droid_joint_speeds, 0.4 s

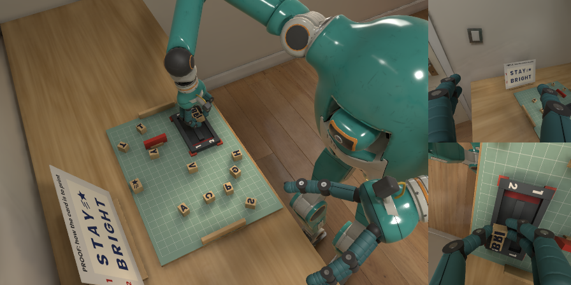R joints 47 108 -34 127 105 -80 37, 320 -381 58, -18 1 -98, 98 3 -18, 21, tips 0 -20 146, 12 18 147, -12 18 147. L joints 78 76 -14 130 -109 66 -50, 519 135 382, 77 -54 -35, -58 -82 0, 126, tips 0 75 145, 12 -74 147, -12 -74 147. Torso joints 419. Base. Camera 760 251 904, -38 -49 -78, -75 66 -5

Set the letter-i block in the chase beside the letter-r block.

[-0.05, 0.02, -0.03, -0.01, -0.04, 0.08, -0.03, 0.96, 0.000, 0.000, 0.000, 0.000, -0.002, -0.003, 0.000, 0.000, 0.000, 0.00, 0.00, 0.00, 0.00, 0.00, 0.00, 0.00, 0.00, 0.000, 0.000, 0.000, 0.000, 0.000, 0.000, 0.000, 0.000, 0.000, 0.000, 0.000, 0.000, 0.000]
